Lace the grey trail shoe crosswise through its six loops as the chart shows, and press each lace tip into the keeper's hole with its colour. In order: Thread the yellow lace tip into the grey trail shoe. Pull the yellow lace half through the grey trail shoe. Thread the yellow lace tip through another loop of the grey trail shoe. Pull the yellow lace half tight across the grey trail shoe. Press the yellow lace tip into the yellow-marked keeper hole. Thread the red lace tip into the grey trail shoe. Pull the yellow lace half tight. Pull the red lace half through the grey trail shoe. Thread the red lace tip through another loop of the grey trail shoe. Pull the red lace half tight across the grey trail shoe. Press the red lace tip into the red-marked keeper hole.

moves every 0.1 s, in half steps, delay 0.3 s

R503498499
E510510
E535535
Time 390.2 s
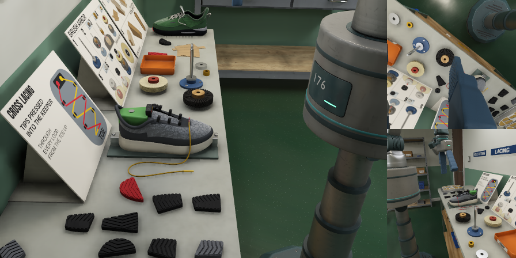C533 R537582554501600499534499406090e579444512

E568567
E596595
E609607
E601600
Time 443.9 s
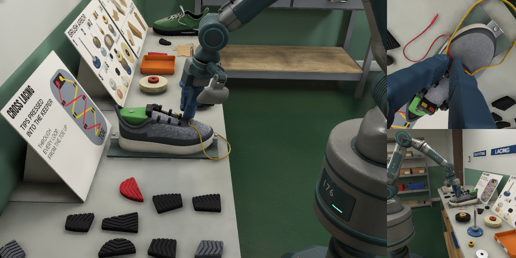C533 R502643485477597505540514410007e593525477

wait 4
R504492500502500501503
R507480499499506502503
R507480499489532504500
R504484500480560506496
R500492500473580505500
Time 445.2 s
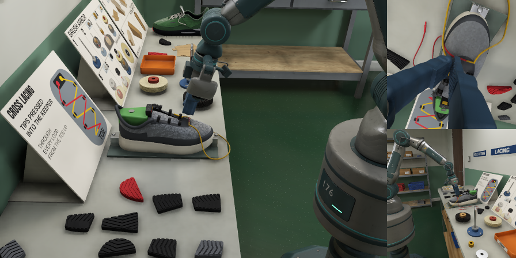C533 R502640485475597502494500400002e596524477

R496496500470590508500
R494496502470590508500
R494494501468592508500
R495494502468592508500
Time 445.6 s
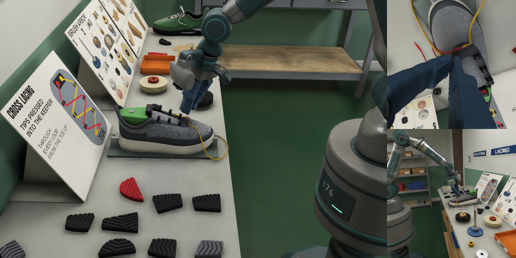C533 R500639486471596498433478429002e597523479

R496494501470590507500
R496496501471590508500
R494496502472584507500
R498496500483552505500
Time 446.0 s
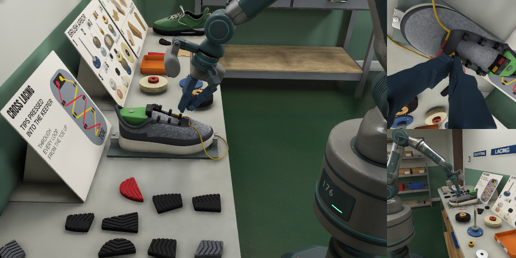C533 R498639486465594499407465493002e598523479

R500496500494520502500
R504496498
hold
R502500499500498500500
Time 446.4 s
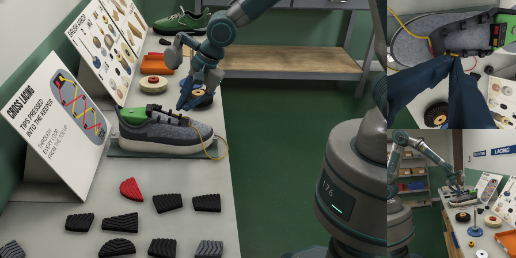C533 R497638487462592502417464543002e599523478

R500508500498498496500
R498518501497500495500
R496516500497502497500
R496510502496508500500
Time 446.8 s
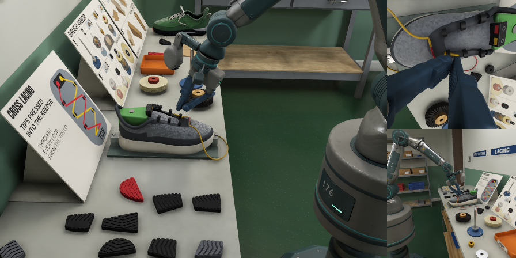C533 R497639487462593502417465543002e598523478

R497504504493522499500
R494504505488534499500
R493504508484542500500
R497502509484544501500
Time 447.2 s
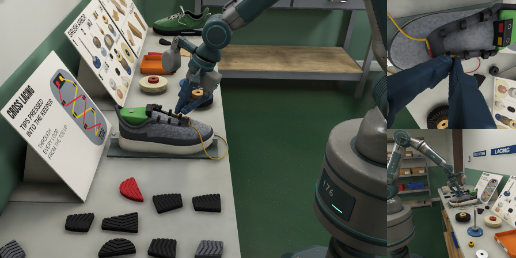C533 R496641487464593501418468548002e595524479

R497502510486540501500
R500498508489534500500
R500498506494520500500
hold
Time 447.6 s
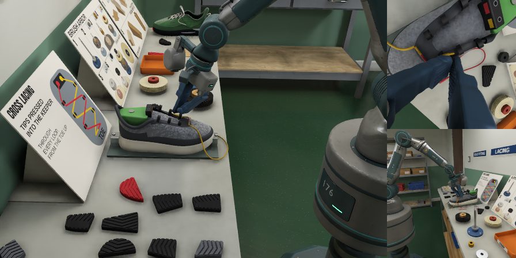C533 R494642489465594501437475574002e594525479

R504496498
hold
hold
hold
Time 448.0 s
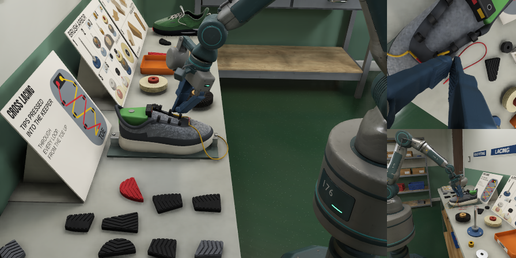C533 R494642490465594502446479582002e593525480

R506486495504486501500
R509478492513470502500
R510482488522454505500
R508496486528442508500
R504502486528442508500
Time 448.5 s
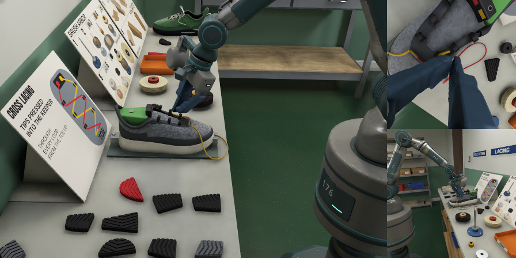C533 R494642490465594502445478581002e594525479

R504502488523450506500
R501506493513470505500
R499508496
R500506500
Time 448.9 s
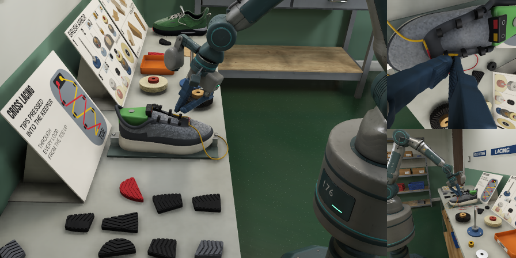C533 R496640487459591504420462546002e597523478

hold
hold
hold
R498504501
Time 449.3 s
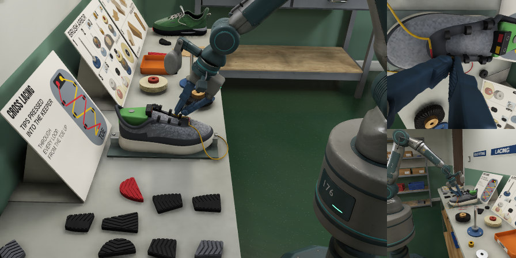C533 R496641486457590504415458532002e597523478

hold
R496502501
R494502502
R494502502
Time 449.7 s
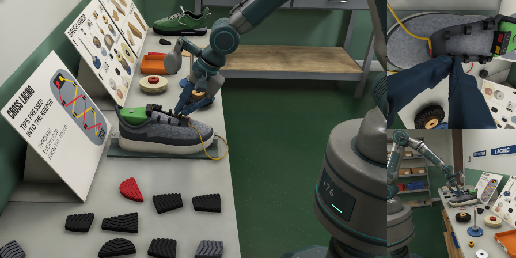C533 R496641486457590503415458533002e597523478

R494502502
hold
hold
hold
